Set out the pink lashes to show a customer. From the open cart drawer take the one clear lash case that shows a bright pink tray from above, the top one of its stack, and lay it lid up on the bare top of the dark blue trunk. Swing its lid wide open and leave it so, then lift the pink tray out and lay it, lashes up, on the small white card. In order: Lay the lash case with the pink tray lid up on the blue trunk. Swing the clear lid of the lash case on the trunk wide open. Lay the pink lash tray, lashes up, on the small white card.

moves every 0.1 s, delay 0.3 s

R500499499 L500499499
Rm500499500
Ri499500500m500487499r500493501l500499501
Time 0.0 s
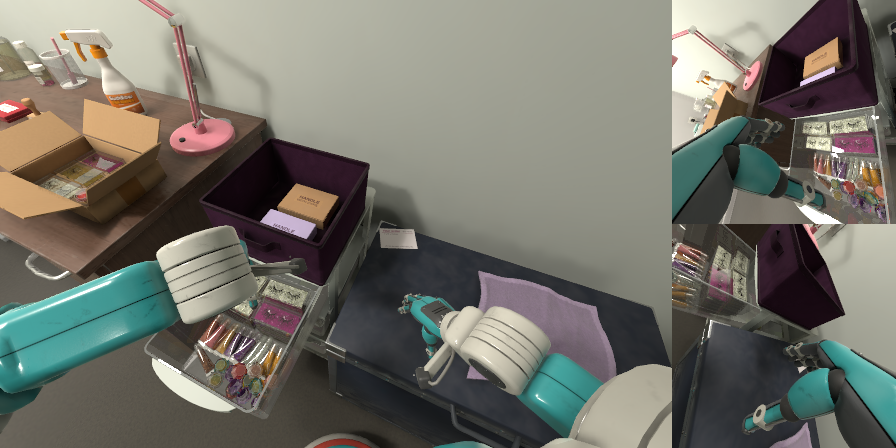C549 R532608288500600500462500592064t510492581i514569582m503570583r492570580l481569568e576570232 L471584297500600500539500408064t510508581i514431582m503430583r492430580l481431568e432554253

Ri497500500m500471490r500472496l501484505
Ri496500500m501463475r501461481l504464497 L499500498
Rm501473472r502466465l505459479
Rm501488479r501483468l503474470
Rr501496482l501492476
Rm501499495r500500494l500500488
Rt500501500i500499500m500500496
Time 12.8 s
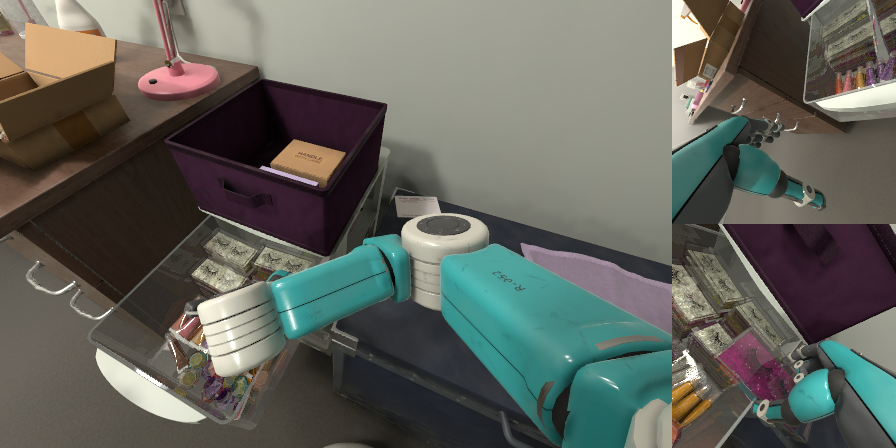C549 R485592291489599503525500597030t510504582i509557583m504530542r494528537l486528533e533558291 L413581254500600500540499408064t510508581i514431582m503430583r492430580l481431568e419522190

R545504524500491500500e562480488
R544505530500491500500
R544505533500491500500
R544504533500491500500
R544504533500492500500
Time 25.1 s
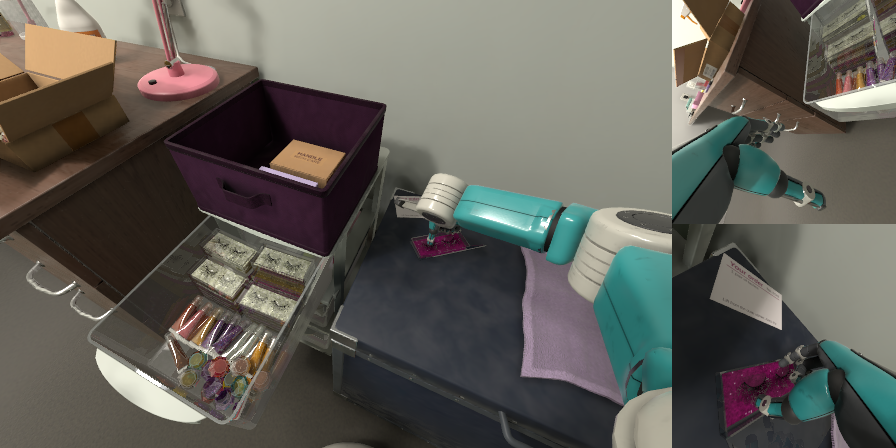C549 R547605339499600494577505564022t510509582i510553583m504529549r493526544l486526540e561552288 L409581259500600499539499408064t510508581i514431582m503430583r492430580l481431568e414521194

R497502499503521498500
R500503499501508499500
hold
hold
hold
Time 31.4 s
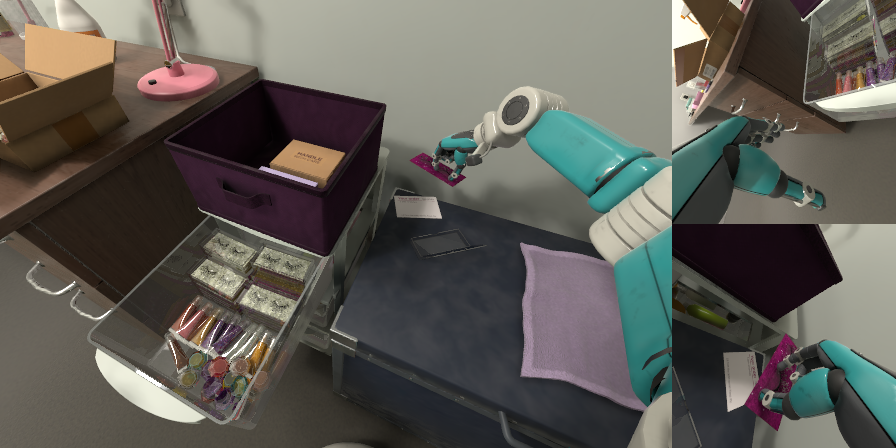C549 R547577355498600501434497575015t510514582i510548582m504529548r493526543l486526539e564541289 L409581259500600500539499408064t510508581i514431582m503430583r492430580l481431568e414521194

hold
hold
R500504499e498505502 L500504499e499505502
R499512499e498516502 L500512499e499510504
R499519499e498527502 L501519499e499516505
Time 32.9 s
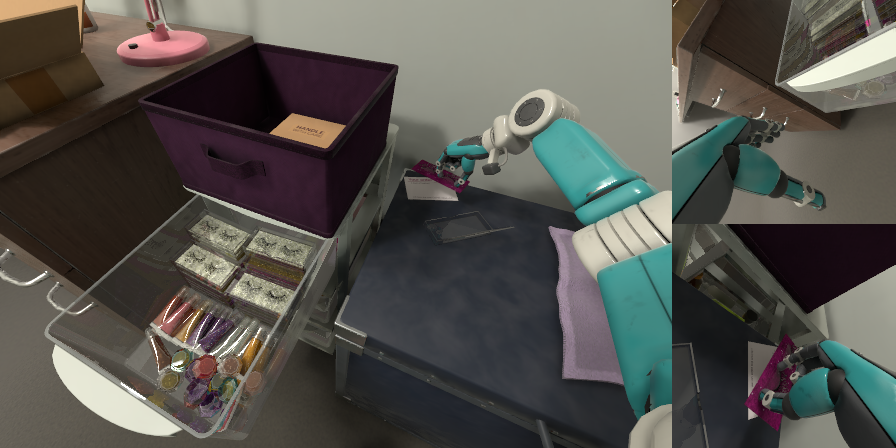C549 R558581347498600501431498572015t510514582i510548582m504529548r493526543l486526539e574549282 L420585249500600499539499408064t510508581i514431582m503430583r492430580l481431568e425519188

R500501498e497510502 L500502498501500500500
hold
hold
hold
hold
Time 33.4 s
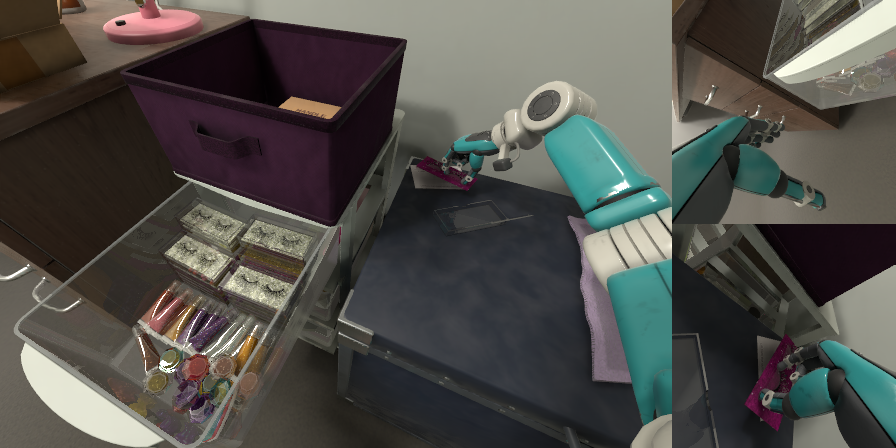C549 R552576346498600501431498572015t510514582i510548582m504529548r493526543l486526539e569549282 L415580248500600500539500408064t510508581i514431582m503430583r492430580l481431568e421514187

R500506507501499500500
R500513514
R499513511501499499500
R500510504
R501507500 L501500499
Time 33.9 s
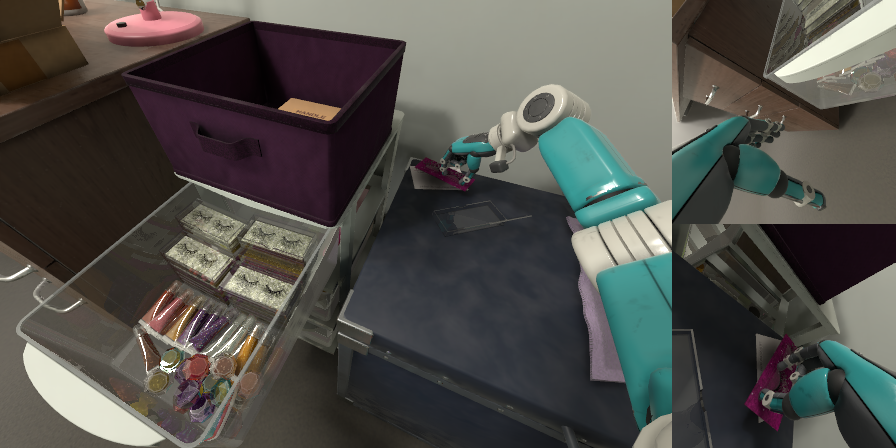C549 R552580350498600502430497572015t510514582i510548582m504529548r493526543l486526539e564549285 L414581248500600500539500408064t510508581i514431582m503430583r492430580l481431568e421515187

R500505499
hold
hold
hold
hold
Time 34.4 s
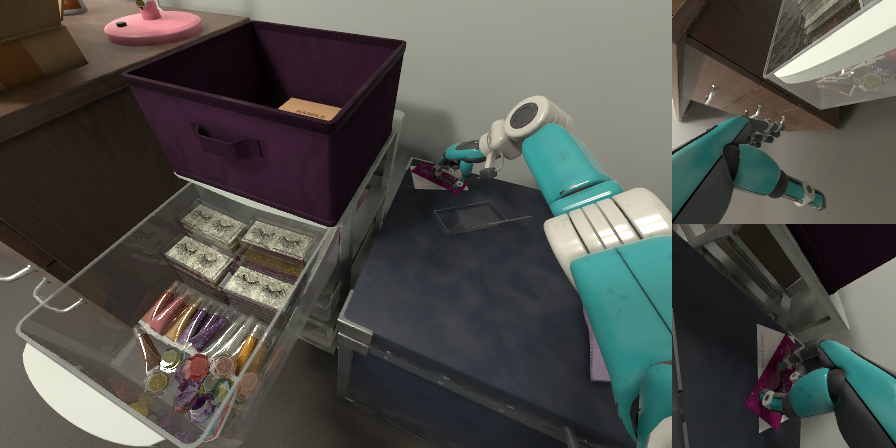C549 R552584351499600502430498571015t510514582i510548582m504529548r493526543l486526539e561549287 L415581248500600500539500408064t510508581i514431582m503430583r492430580l481431568e421515187

hold
R499500497
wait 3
Rt500501500i500499500
Rt499500500i500499500
Rt500498500i500502500
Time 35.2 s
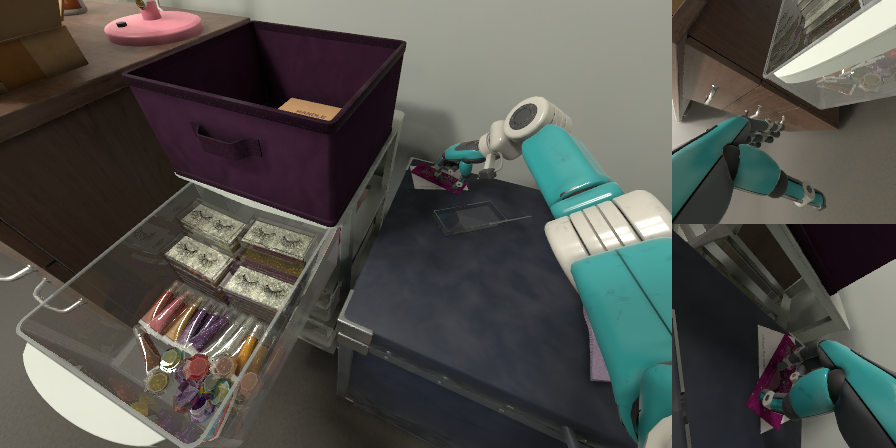C549 R551584351499600502430498571015t509514582i510548583m504529548r493526543l486526539e562549286 L415581248500600500539500408064t510508581i514431582m503430583r492430580l481431568e421515187

Rt500495500i500504500
Ri500504500
Ri500502500
Rt500497500
hold
R500498498
R500495498
R500490498t500499500
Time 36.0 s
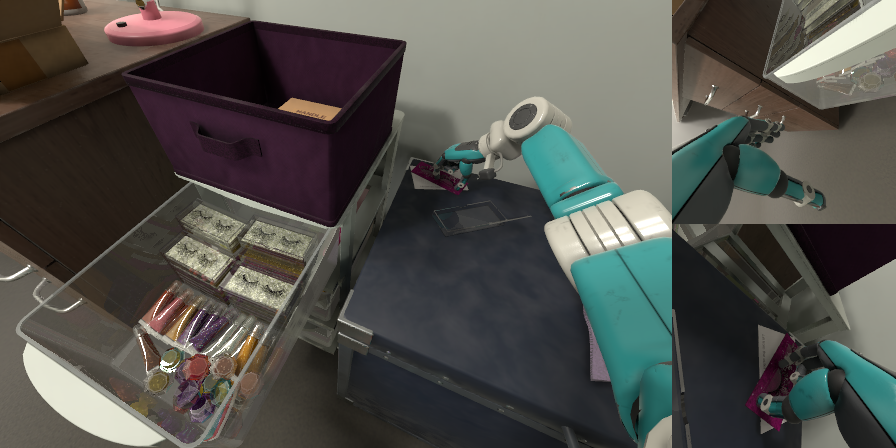C549 R551584351499600502430498571021t509510582i510552583m504529548r493526543l486526539e562549286 L415581248500600500539500408064t510508581i514431582m503430583r492430580l481431568e421515187

R500483498
R500473498t501500500i500501500m500500501r500500501l500500501
R500461499
R498454495
R496452488
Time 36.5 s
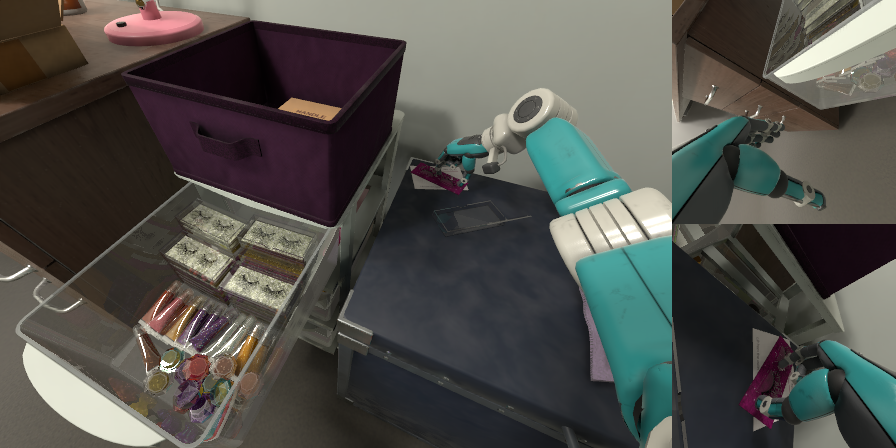C549 R551578351499600502430498571022t509508582i510552583m504529548r493526543l486526539e563547286 L415581248500600500539500408064t510508581i514431582m503430583r492430580l481431568e421515187

R497463486
R499482491
hold
hold
hold
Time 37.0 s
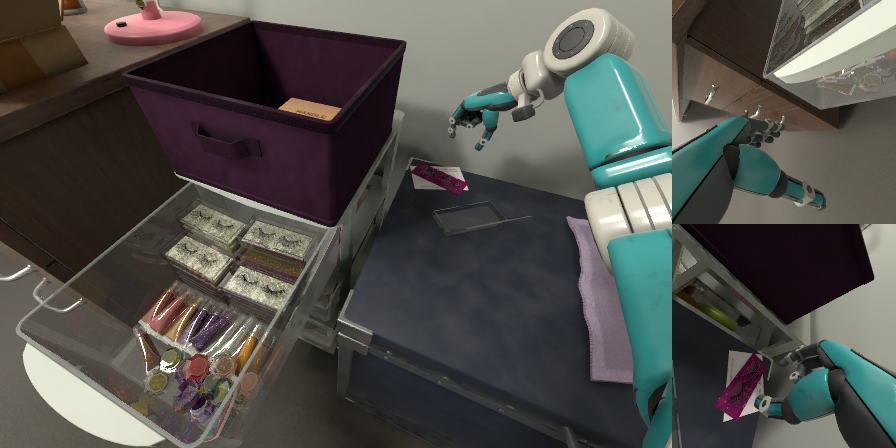C549 R550558347499600502430498571023t510508582i510553583m504529549r493526544l486526540e566541286 L415581248500600500539500408064t510508581i514431582m503430583r492430580l481431568e421515187

hold
hold
hold
hold
hold
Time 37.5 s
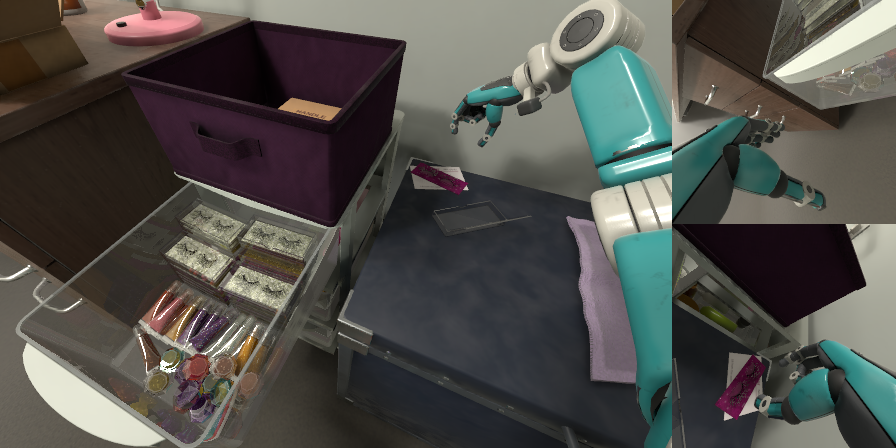C549 R550557347499600502430498571023t510508582i510553583m504529549r493526544l486526540e566541286 L415581248500600500539500408064t510508581i514431582m503430583r492430580l481431568e421515187

hold
hold
hold
hold
hold
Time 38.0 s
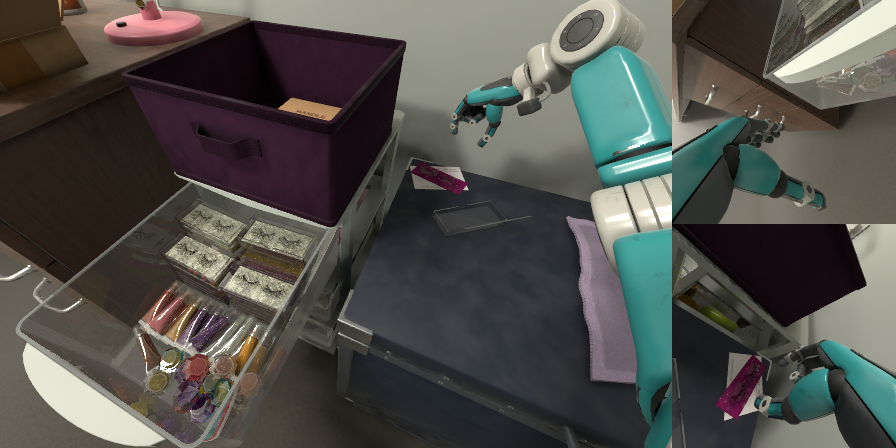C549 R550557347499600502430498571023t510508582i510553583m504529549r493526544l486526540e566541286 L415581248500600500539500408064t510508581i514431582m503430583r492430580l481431568e421515187

done
